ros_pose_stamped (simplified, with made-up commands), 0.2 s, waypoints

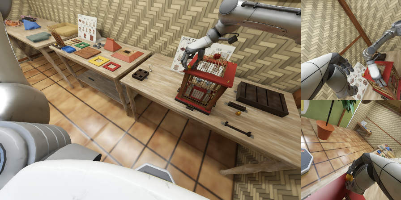R 667 -28 277, 0 -1 -100, -23 97 -1, 17, tips 16 35 133, 26 68 135, 7 67 134, -11 43 69. L 635 150 581, 22 -26 -94, -60 72 -34, 42, tips 14 -22 134, 25 -80 135, 7 -80 135, -11 -80 131. Base. Camera 131 25 584, 61 20 -77, 31 -95 0
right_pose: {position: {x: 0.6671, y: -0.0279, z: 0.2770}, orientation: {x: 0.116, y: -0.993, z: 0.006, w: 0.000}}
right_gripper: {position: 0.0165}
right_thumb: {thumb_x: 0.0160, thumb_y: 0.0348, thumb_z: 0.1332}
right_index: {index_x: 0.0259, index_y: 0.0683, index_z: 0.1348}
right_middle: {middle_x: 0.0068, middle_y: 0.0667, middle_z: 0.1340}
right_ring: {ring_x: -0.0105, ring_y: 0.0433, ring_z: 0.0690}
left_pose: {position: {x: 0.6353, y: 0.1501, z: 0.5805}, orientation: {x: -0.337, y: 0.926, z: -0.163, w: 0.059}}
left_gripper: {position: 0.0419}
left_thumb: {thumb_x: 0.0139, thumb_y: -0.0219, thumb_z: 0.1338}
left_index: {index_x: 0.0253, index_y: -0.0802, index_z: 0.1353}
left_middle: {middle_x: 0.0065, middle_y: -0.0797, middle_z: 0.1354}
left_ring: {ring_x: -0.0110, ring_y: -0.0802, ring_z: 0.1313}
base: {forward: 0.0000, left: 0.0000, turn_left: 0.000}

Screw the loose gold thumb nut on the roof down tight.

right_pose: {position: {x: 0.6656, y: -0.0278, z: 0.2785}, orientation: {x: -0.097, y: -0.995, z: 0.001, w: -0.002}}
right_gripper: {position: 0.0015}
right_thumb: {thumb_x: 0.0188, thumb_y: 0.0625, thumb_z: 0.1218}
right_index: {index_x: 0.0229, index_y: 0.0523, index_z: 0.1298}
right_middle: {middle_x: 0.0058, middle_y: 0.0547, middle_z: 0.1290}
right_ring: {ring_x: -0.0105, ring_y: 0.0433, ring_z: 0.0660}
left_pose: {position: {x: 0.6341, y: 0.1497, z: 0.5811}, orientation: {x: -0.332, y: 0.927, z: -0.162, w: 0.060}}
left_gripper: {position: 0.0426}
left_thumb: {thumb_x: 0.0141, thumb_y: -0.0224, thumb_z: 0.1343}
left_middle: {middle_x: 0.0065, middle_y: -0.0806, middle_z: 0.1353}
left_ring: {ring_x: -0.0111, ring_y: -0.0808, ring_z: 0.1313}
base: {forward: -0.0008, left: 0.0002, turn_left: 0.000}
